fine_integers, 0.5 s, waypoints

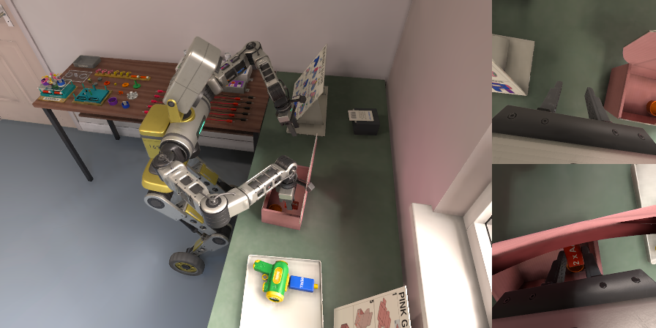R 500 -188 867, 13 -2 -99, -8 -100 1, 30. L 477 168 922, 42 -3 -91, -7 -100 -1, 44. Base. Camera 529 -945 1942, -17 64 -75, 98 20 -5
49963,-18843,86662,31208,-1316,2089,2987,47677,16776,92155,30561,-1140,6714,4408,0,0,0

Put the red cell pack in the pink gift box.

49963,-18843,78462,31213,-1357,2145,2509,47659,16774,92206,30553,-1141,6712,4408,1,0,-1
